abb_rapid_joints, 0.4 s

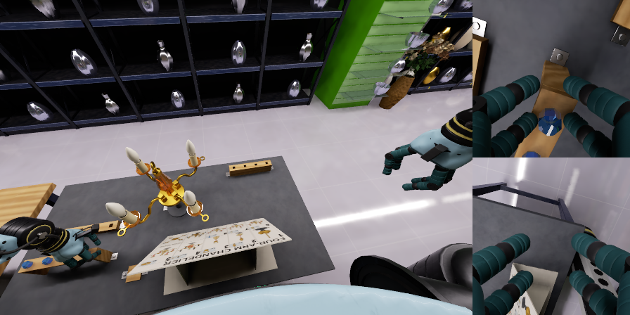R joints 78 117 -64 124 -77 99 -6, 275 -469 400, 0 0 -100, -96 -27 0, 33, tips 18 -25 131, 19 24 131, -19 24 131, -19 -24 131. L joints 54 92 -93 106 -101 52 -142, 319 464 109, 0 0 -100, -94 -34 0, 18, tips 18 17 131, 19 -17 131, -19 -20 132, -19 19 132. Torso joints 824. Base. Head -10 50. Camera 127 -13 740, 63 -11 -77, -17 -98 0
T_ROB_R: MoveAbsJ [78.3,116.7,-64.3,124.4,-77.1,99.4,-6.0], vmax, fine, tool0;
T_ROB_R: g_MoveTo 32.6;
T_ROB_R: Set_thumb [18.4,-24.6,130.9];
T_ROB_R: Set_index [18.6,24.2,130.9];
T_ROB_R: Set_middle [-18.6,24.1,131.0];
T_ROB_R: Set_ring [-18.6,-24.5,131.3];
T_ROB_L: MoveAbsJ [53.6,91.8,-92.7,106.1,-101.4,52.4,-141.7], vmax, fine, tool0;
T_ROB_L: g_MoveTo 18.2;
T_ROB_L: Set_thumb [18.5,17.3,131.0];
T_ROB_L: Set_index [18.6,-17.1,131.2];
T_ROB_L: Set_middle [-18.6,-19.8,131.6];
T_ROB_L: Set_ring [-18.6,19.1,132.0];
Set_torso [823.9];
Set_base [0.0,0.0,0.0];
Set_head [-10.0,50.1];

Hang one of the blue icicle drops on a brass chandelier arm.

T_ROB_R: g_MoveTo 33.2;
T_ROB_R: Set_thumb [18.1,-24.7,131.1];
T_ROB_R: Set_index [18.6,25.2,130.7];
T_ROB_R: Set_middle [-18.6,24.2,131.1];
T_ROB_R: Set_ring [-18.6,-24.4,131.3];
T_ROB_L: g_MoveTo 4.3;
T_ROB_L: Set_thumb [18.5,12.4,129.0];
T_ROB_L: Set_index [18.6,-8.3,128.1];
T_ROB_L: Set_middle [-18.6,-8.9,127.6];
T_ROB_L: Set_ring [-18.6,7.6,127.9];
Set_base [0.0,0.1,0.0];
